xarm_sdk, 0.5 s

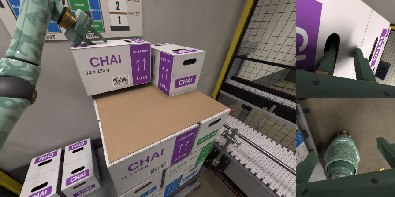R 273 -448 741, 0 1 -100, -65 -76 -1, 110. L 670 390 926, 66 -38 -65, 46 -48 75, 32. Base. Head 17 33. Camera 203 27 997, 80 25 -55, 29 -96 0
right.set_servo_cartesian([273.4, -447.9, 740.7, -179.6, 0.3, -40.5])
right.set_gripper_position(850)
left.set_servo_cartesian([670.4, 389.8, 925.6, 130.7, -8.3, 53.3])
left.set_gripper_position(251)
base.move(0.0, 0.0, 0.0)
head.move(17.1, 33.2)

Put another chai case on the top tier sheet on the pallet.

right.set_servo_cartesian([272.4, -448.6, 740.7, -179.5, 0.3, -40.5])
left.set_servo_cartesian([680.9, 375.2, 899.1, 129.9, -7.6, 53.8])
left.set_gripper_position(223)
head.move(17.0, 33.1)
